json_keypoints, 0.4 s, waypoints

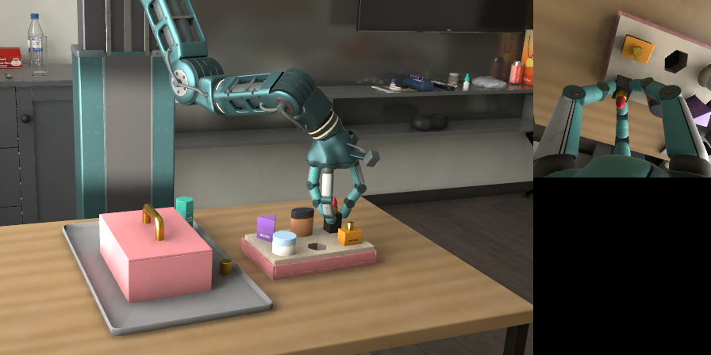R 516 259 71, 2 8 -100, -17 -98 -9, 24, tips 0 -19 152, 19 11 152, -18 11 152. Base. Camera 1623 -352 514, -88 38 -29, 38 92 5
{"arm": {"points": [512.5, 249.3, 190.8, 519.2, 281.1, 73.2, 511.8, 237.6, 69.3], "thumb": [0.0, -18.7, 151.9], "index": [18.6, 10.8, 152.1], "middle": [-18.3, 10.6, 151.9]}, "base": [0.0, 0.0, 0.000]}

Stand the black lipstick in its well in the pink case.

{"arm": {"points": [512.7, 249.4, 183.0, 518.1, 273.8, 64.7, 513.2, 245.0, 62.2], "thumb": [0.0, -10.6, 148.7], "index": [3.6, 4.7, 145.1], "middle": [-4.3, 4.6, 145.0]}, "base": [-0.1, 0.0, 0.000]}
